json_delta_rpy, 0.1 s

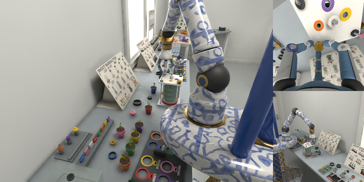R 346 -356 199, 1 0 -100, 68 73 1, 32, tips 0 -24 147, 21 12 147, -20 12 147. Base. Camera 60 607 602, 40 -78 -48, -89 -45 -2

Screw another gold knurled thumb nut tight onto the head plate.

{"arm": {"position": {"x": -0.2, "y": -0.5, "z": -0.4}, "rotation": {"roll": -0.2, "pitch": -0.2, "yaw": 11.9}, "grip": 0.15, "thumb": {"thumb_x": 0.0, "thumb_y": 1.0, "thumb_z": 0.0}, "index": {"index_x": -1.0, "index_y": 0.0, "index_z": 0.0}, "middle": {"middle_x": 1.0, "middle_y": -1.0, "middle_z": 0.0}}}
